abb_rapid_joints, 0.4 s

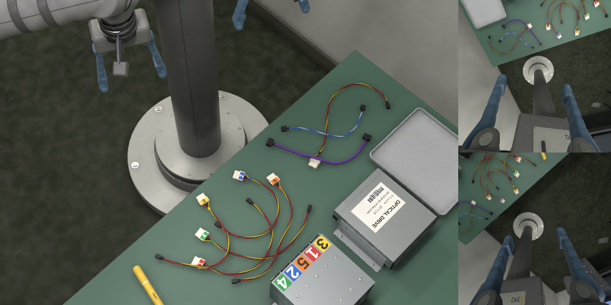R joints 112 47 -82 122 -109 128 -146, 376 -177 358, -1 0 -100, -1 -100 0, 98. L joints 111 39 -74 128 -103 126 -129, 319 122 366, 0 0 -100, 0 -100 0, 124. Camera 1142 -184 1456, -45 11 -89, 28 96 -2
T_ROB_R: MoveAbsJ [112.3,47.0,-81.5,122.1,-108.7,128.1,-145.7], vmax, fine, tool0;
T_ROB_R: g_MoveTo 97.7;
T_ROB_L: MoveAbsJ [111.3,38.7,-74.4,128.2,-102.9,126.1,-129.3], vmax, fine, tool0;
T_ROB_L: g_MoveTo 124.0;

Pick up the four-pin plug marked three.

T_ROB_R: MoveAbsJ [111.9,47.8,-85.4,116.9,-107.0,133.8,-143.3], vmax, fine, tool0;
T_ROB_R: g_MoveTo 44.0;
T_ROB_L: MoveAbsJ [105.5,30.8,-80.4,122.5,-110.0,120.1,-124.7], vmax, fine, tool0;
T_ROB_L: g_MoveTo 49.3;
